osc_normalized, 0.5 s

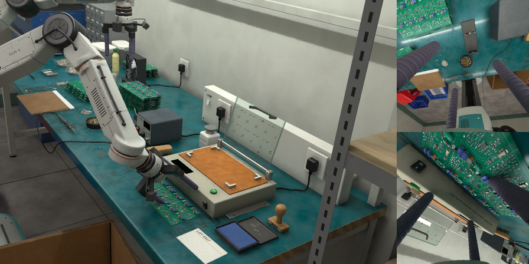R 580 -696 43, 71 1 -70, -70 -1 -71, 115. L 690 -71 294, 0 0 -100, 0 -100 0, 116. Camera -51 -1662 748, 53 74 -41, 83 -56 7

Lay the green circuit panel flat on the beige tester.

[-0.222, 0.010, -0.035, -0.008, -0.074, 0.001, -0.99, -0.001, 0.001, 0.000, 0.000, 0.000, 0.000, -1.00]
